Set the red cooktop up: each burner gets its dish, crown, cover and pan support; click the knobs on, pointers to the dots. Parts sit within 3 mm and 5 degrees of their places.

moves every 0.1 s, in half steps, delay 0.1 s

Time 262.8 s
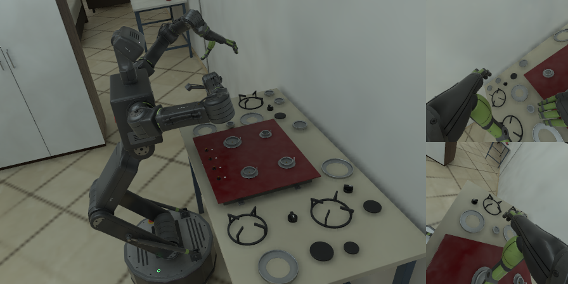C534 R478698611500600500503500600096t515464606i521630607m504630608r487631604l470623585e488641512 L491650648499600500403499476096t515536606i521371607m504370608r487369604l470376585e427630702

hold
hold
R501500498
Rt500503503i500496503m500497503r500497503l501497504 Lt500497503i500503503m500503503r500503503l501504504
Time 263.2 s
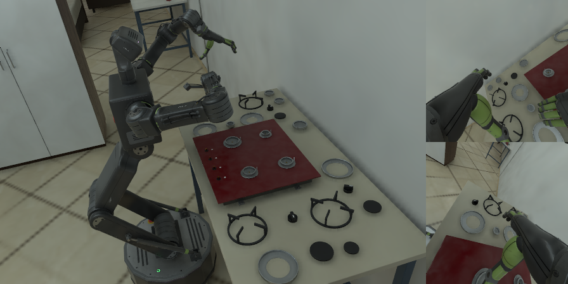C534 R478698612500600500503500600096t515464606i521630607m504630608r487631604l470623585e488641512 L491650649499600500403499476096t515536606i521371607m504370608r487369604l470376585e427630702

R490508510t500505505i500495505m500495505r500495504 L504514501t500495505i500504504m500505504r500505504
R481522526r500495504 L515534503i500504504m500505504r500505504
R473544547t500503503i500496503m500496503r500496503 L529564508500498500500t500497503i500504503m500504503r500504503l500499499
R469564561502500501500t501500500i500499501m500499501r500498502 L542586510500496497500i500499500m500499500
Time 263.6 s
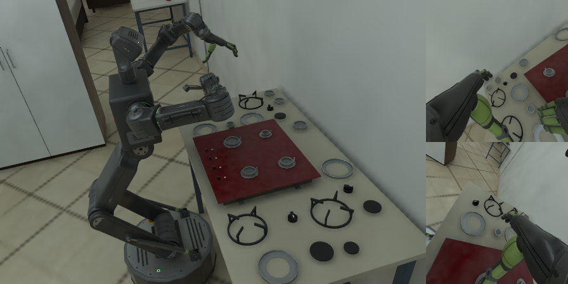C534 R475703617500600500503500600096t515468611i521625612m504625613r487625609l471620590e490643519 L494658649499600500403499475096t515532611i521375611m504375613r487375609l471382591e429634703

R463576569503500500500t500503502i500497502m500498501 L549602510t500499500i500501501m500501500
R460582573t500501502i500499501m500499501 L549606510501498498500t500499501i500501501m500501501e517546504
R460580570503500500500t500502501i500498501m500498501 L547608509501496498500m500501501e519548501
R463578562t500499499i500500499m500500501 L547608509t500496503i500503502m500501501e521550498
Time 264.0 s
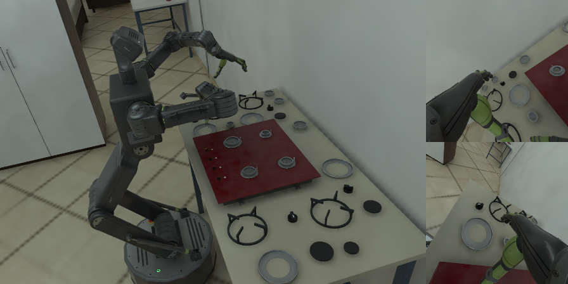C534 R467721633500600501503499600096t515470613i521623613m504623614r487624610l471620590e493654538 L505681652500600500404500473096t515530612i521376612m504376613r487376610l471380590e433644704

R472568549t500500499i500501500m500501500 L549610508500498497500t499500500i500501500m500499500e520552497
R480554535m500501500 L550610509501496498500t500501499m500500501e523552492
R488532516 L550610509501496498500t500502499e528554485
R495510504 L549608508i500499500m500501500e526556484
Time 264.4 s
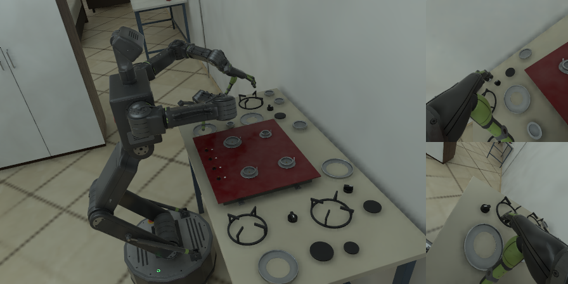C534 R462733641500600501503499600096t515470612i521624613m504624614r487624610l471620590e492663549 L516706654500600500404500471096t515530612i521377612m504376614r487376610l471380590e438655702

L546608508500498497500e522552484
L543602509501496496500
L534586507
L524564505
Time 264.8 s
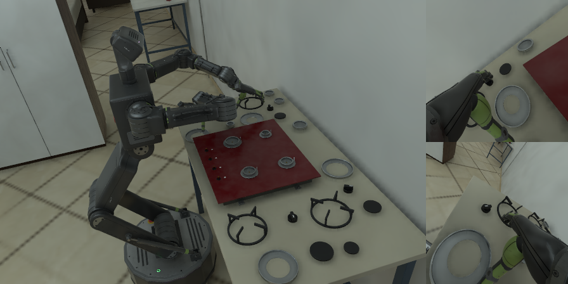C534 R462733642500600501503499600096t515470612i521624613m504624614r487624610l471620590e492664549 L525728656501600500405501469096t515530612i521377613m504376614r487376610l471380590e442666698

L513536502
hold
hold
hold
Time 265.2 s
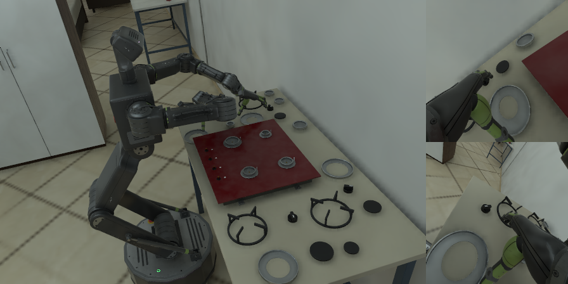C534 R462733642500600501503499600096t515470612i521624613m504624614r487624610l471620590e492664549 L527733657502600500405502469096t515530612i521377613m504376614r487376610l471380590e443669697

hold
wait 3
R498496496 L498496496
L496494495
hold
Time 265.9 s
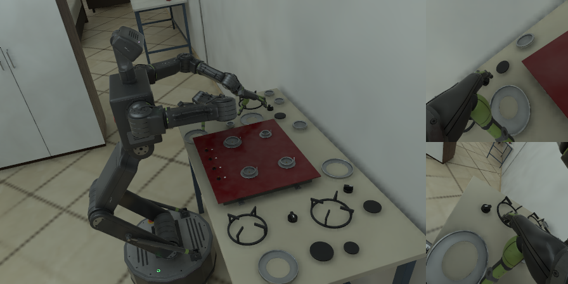C534 R462733641500600501503499600096t515470612i521624613m504624614r487624610l471620590e492664549 L527733657502600500405502469096t515530612i521377613m504376614r487376610l471380590e443669697

hold
L498498499
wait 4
R496490495500494500500 L496524499
R493484493500486500500 L492550501
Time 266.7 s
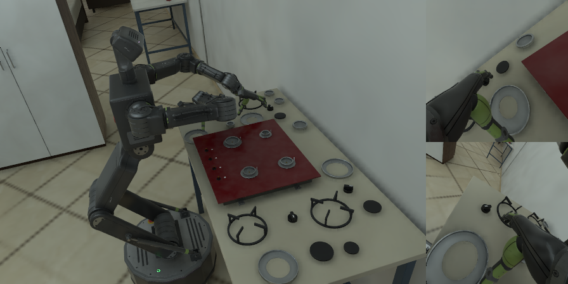C534 R462732641500600501502499600096t515470612i521624613m504624614r487624610l471620590e493663548 L526734657502600501405502469096t515530612i521377613m504376614r487376610l471380590e443670697

R491486489500476500500 L493552500499500502500
R488490486500470500500e501472491 L497536498
R489490485503466500500e499470494 L500522497e505506493
R487494483502464501500e500478493 L497516498t500495503i500506505m500505505r500505504l501506506
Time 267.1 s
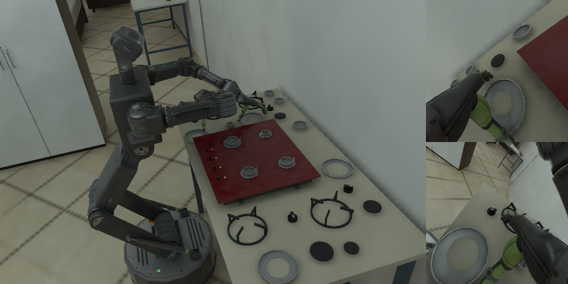C534 R460730639500600502480498598096t515470612i521624613m504624614r487624610l471620590e493657547 L525744657501600500405501469096t515530612i521377613m504376614r487376610l471380590e443674696

R487496483500464500500e501494496 Lt500489507i500512508m500511508r500511508l501512510
R487500483500462500500 L498506499t500488507i500513509m500512508r500511508l501512509
R486498485500462500500 L501496498t500494504i500512507m500513507r500511507l500510507
R486500485500462500500 Lt500500499i500502501m500499499r500504503l500501501
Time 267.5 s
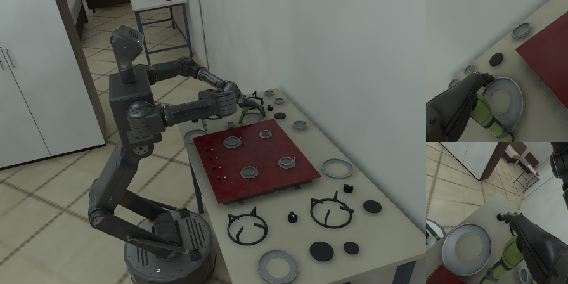C534 R457730636499600502454498589096t515470612i521624613m504624614r487624610l471620590e493658546 L526744657502600500405502469096t515525617i521384620m504385622r487388619l472393600e443674696

R487500483500462500500 Lt500495501i500505500m500500498
R487502483500462500500 Lt500487505i500506501m500501498
R486502485500462500500 L498494499t500487505i500508502
R486502485501462498500 L498482499t500486505i499512505m501507503r500504502l500502502
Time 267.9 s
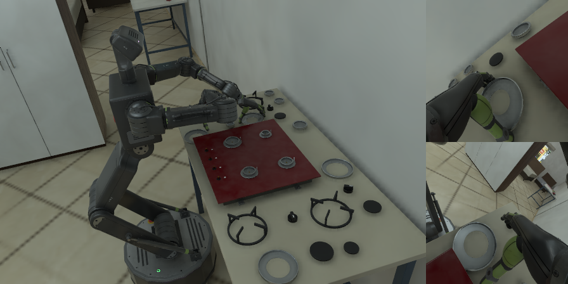C534 R454730633498600502431498573096t515470612i521624613m504624614r487624610l471620590e493665545 L526745657501600500405501469096t516522618i521384618m504384619r487388619l472392600e443674696

R487502483501462498500 L498466499t499487504i499514506m501508503r500505502
R487504483498464499500 L497450498t498488504m501509503r500506502
R486504485500466500500 L498436496r501506502
R488506486500466500500e497512515 L500428497
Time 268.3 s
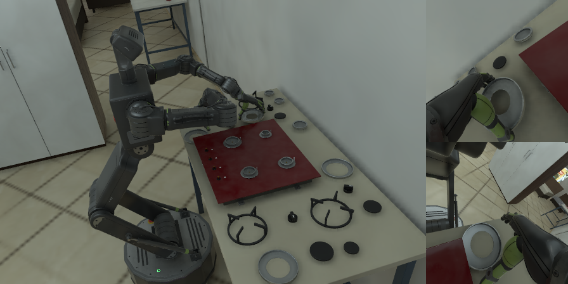C534 R452731630498600501414498551096t515470612i521624613m504624614r487624610l471620590e492670547 L526735657501600500405501469096t516522618i521385619m504385621r487390620l472396602e443670697

R491506489500472500500 L498436499
R494506491500480500500 L497450498t497486504i499512504m500506501
R495502494500490500500 L498470496
hold
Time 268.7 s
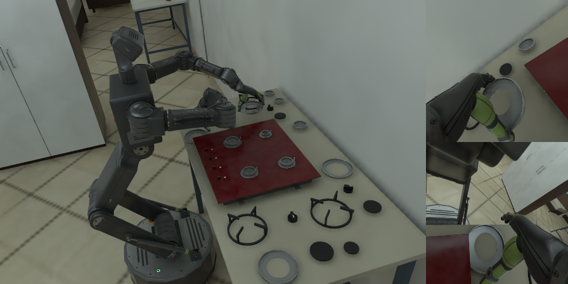C534 R450733628498600501407498537096t515470612i521624613m504624614r487624610l471620590e492672550 L526725657501600500405501469096t516522618i521385619m504385621r487390621l472396602e442666698

L500498497
Lt496488503m501507502
hold
hold
R497520500
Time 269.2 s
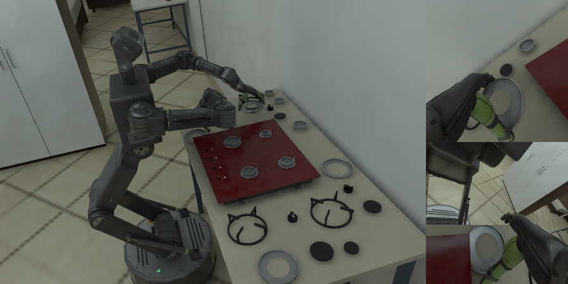C534 R450733628498600501407498537096t515470612i521624613m504624614r487624610l471620590e492671550 L526725657501600500405501469096t516522618i521384619m504385621r487390621l472396602e442666698

R494542501
R496544499499500502500
R498534499
R500524497
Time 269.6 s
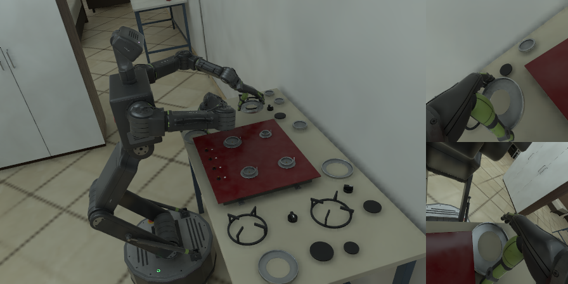C534 R450742629497600500407497537096t515470612i521624613m504624614r487624610l471620590e490677551 L526725657501600500405501469096t516522618i521384619m504385621r487390621l472396602e442666698

R498516496t500502502i500492506m500493505r500494504l501494506e499502502
R500508497t500508506i500486509m500487508r500488508l501488510e499498504
R498502499t500510506i500485509m500487508r500489508l501488509e499500504 Lt496489503m501508502r501507502
Rt500508505i500492505m500487507r500489507l500490507e500500500
